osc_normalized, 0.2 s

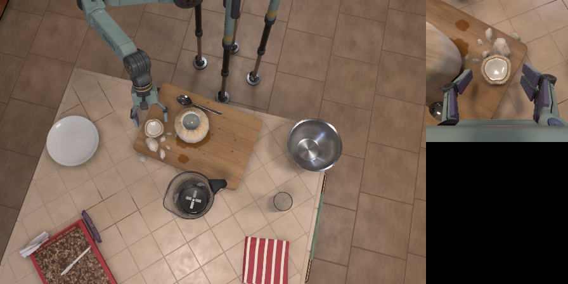R 596 379 77, 21 48 -85, 92 -40 0, 95. Camera 601 824 1335, -12 -20 -97, -86 51 0

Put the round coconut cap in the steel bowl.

[0.025, 0.068, -0.103, 0.000, 0.000, 0.000, -0.58]
